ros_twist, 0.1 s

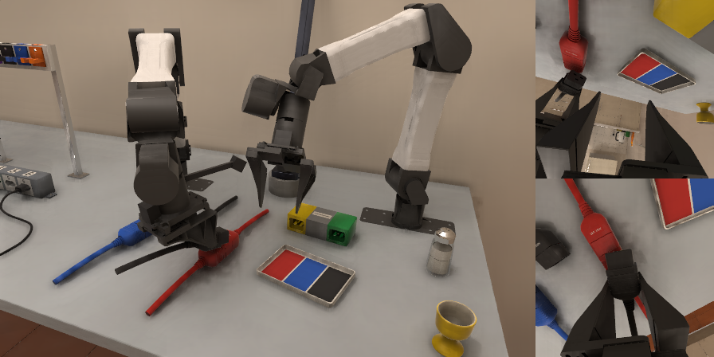R 364 -36 66, -8 11 -99, 41 91 7, 37. L 262 66 101, 64 4 -77, -11 99 -4, 66. Camera 862 268 445, -85 -32 -42, -35 94 0

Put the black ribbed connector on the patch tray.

right_twist: {linear: {x: -0.038, y: 0.171, z: 0.060}, angular: {x: 0.19, y: 0.03, z: -0.48}}
right_gripper: {position: 0.027}
left_twist: {linear: {x: 0.042, y: 0.261, z: 0.035}, angular: {x: -0.06, y: 0.03, z: 0.14}}
left_gripper: {position: 0.066}
